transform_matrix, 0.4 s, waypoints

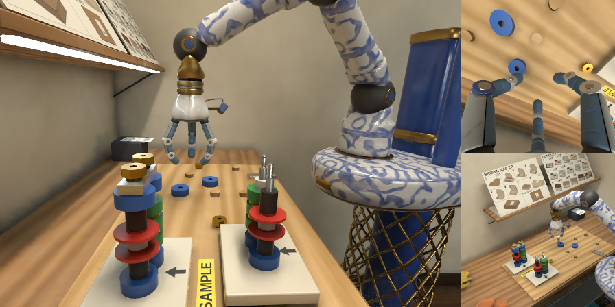R 575 -30 127, 0 0 -100, 28 96 0, 58, tips 0 -37 147, 32 18 147, -32 18 147. Base. Camera 713 600 300, -35 -91 -25, -94 35 4
matrix: -0.960 0.281 -0.002 0.575 0.281 0.960 0.001 -0.030 0.002 0.000 -1.000 0.127; gripper: 0.058; thumb: 0.000 -0.037 0.147; index: 0.032 0.018 0.147; middle: -0.032 0.018 0.147
base: 0.000 0.000 0.000

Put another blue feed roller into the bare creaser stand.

matrix: -0.959 0.282 0.002 0.590 0.282 0.959 -0.002 -0.086 -0.003 -0.001 -1.000 0.071; index: 0.032 0.019 0.147
